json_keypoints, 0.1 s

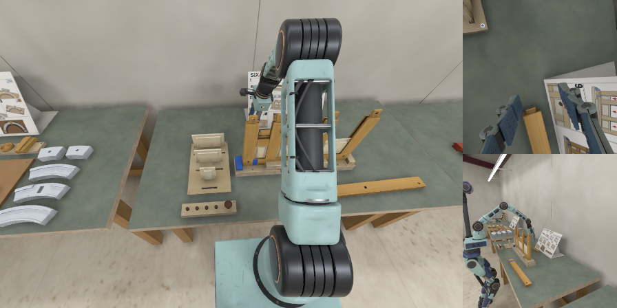R 676 -31 120, 25 10 -96, 97 5 25, 58. Base. Camera -6 129 728, 61 -5 -79, -8 -100 0
{"arm": {"points": [646.8, -43.7, 236.0, 638.7, -33.1, 110.5, 714.0, -29.3, 130.2]}, "base": [0.0, 0.0, 0.000]}

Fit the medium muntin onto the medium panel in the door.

{"arm": {"points": [659.7, -87.2, 213.3, 636.0, -82.8, 89.4, 713.2, -79.6, 99.3]}, "base": [0.0, -0.1, 0.000]}
